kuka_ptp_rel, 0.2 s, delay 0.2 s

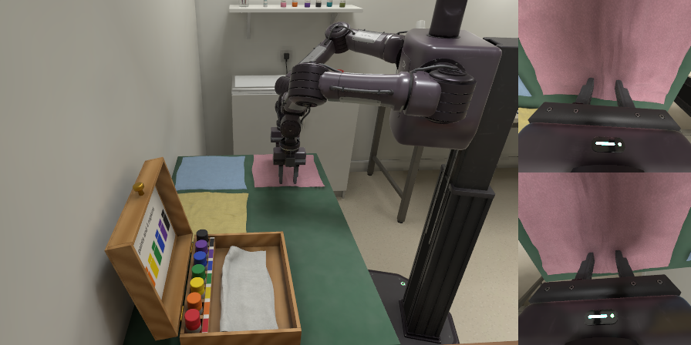R joints 96 39 -125 94 -58 2 41, 483 -222 13, 0 0 -100, 97 23 0, 39. L joints 91 -2 -119 81 -61 6 97, 442 -45 13, 0 0 -100, -97 -23 0, 39. Torso joints 735. Base. Camera 311 1059 681, 18 -85 -50, -98 -21 1

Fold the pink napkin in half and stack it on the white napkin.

R: PTP_REL {A1 0.01, A2 0.15, A3 0.00, A4 0.22, A5 0.02, A6 -0.09, A7 0.00}
R: GRIP(23.3)
L: PTP_REL {A1 -0.01, A2 -0.06, A3 0.01, A4 -0.03, A5 -0.04, A6 0.03, A7 0.02}
L: GRIP(23.8)
